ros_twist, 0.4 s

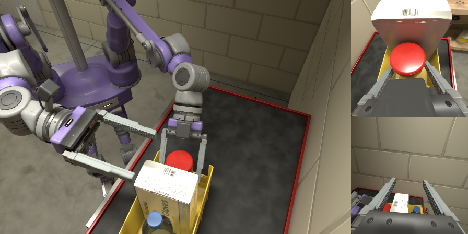R 708 125 337, 63 78 -9, 78 -63 0, 75. L 654 211 118, 61 -36 -71, -50 -86 0, 80. Camera 957 115 699, -63 19 -75, 32 95 -3

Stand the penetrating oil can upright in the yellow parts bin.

right_twist: {linear: {x: 0.000, y: 0.000, z: 0.000}, angular: {x: 0.00, y: 0.00, z: 0.00}}
right_gripper: {position: 0.075}
left_twist: {linear: {x: -0.060, y: 0.036, z: 0.065}, angular: {x: 0.00, y: 0.00, z: 0.00}}
left_gripper: {position: 0.080}
